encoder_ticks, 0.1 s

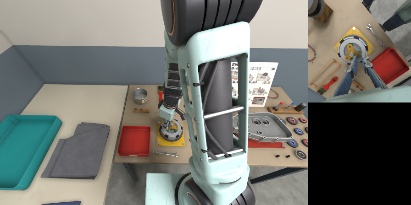R joints -31 25 -21 134 23 24 110, 360 75 122, 0 1 -100, -87 49 0, 16. Torso joints 402. Base. Camera -4 137 753, 63 1 -77, 2 -100 0
1691,2331,1811,3578,2308,2317,3305,16,402,0,0,2048

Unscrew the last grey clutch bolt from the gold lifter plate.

1690,2331,1810,3577,2309,2318,3311,16,402,0,0,2048
